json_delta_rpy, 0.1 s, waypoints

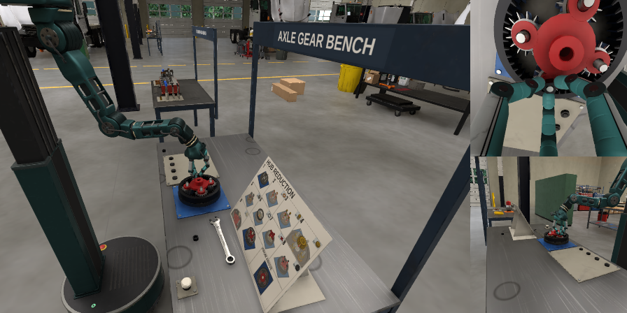R 501 -158 93, 0 0 -100, -98 21 0, 16, tips 0 -15 152, 15 9 153, -14 8 153. Base. Camera 344 -1101 708, 30 82 -49, 94 -33 2

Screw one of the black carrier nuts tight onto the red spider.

{"arm": {"position": {"x": 0.6, "y": -0.1, "z": 4.4}, "rotation": {"roll": 0.1, "pitch": 0.2, "yaw": 14.8}, "grip": 0.12, "thumb": {"thumb_x": 0.0, "thumb_y": -1.9, "thumb_z": -0.1}, "index": {"index_x": 0.9, "index_y": 0.9, "index_z": -0.7}, "middle": {"middle_x": 0.9, "middle_y": -0.3, "middle_z": -0.6}}, "base": {"forward": -0.2, "left": 0.0, "turn_left": 0.0}}
